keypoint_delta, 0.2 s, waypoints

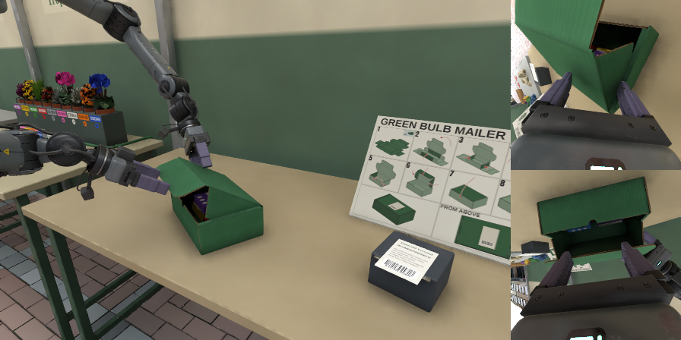R -246 298 700, 74 54 40, -48 0 88, 90. L -163 332 856, 32 75 -58, -36 66 66, 83. Base. Camera 458, -1 37 93, 100 3 0

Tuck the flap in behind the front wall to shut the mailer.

R509528505509484504509484504 L499504500499502503502496497 B500500500
